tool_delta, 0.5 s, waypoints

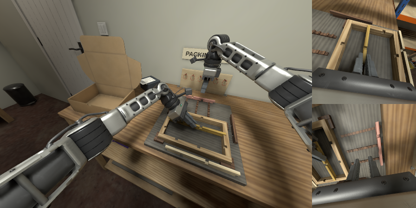R 247 273 476, 0 100 0, 39 0 92, 24. L 167 356 314, 72 63 -31, -40 0 -92, 9. Base. Camera 411, 0 61 79, 100 0 0

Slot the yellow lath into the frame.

L494499504500500500492 B500500500
